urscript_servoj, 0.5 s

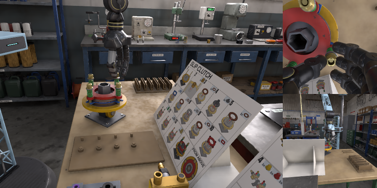R joints 1 37 25 108 -23 41 -54, 660 199 1035, -1 0 -100, -3 100 0, 14, tips 0 -17 176, 30 13 177, 0 20 179, -30 12 177. Torso joints 622. Base. Camera 990 -571 1308, -24 88 -41, 96 28 4
servoj([0.0238, 0.6459, 0.4442, 1.8826, -0.4037, 0.7073, -0.9487])
rq_move(231)
set_thumb([0.000, -0.017, 0.176])
set_index([0.030, 0.013, 0.177])
set_middle([0.000, 0.020, 0.179])
set_ring([-0.030, 0.012, 0.177])
set_torso([0.622])
set_base([0.000, 0.000, 0.0000])

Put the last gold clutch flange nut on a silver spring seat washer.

servoj([-0.1804, 0.6054, 0.1816, 1.8877, -0.1661, 0.6679, -0.1176])
rq_move(255)
set_thumb([0.000, -0.012, 0.174])
set_middle([0.000, 0.010, 0.176])
set_base([0.000, 0.000, -0.0003])
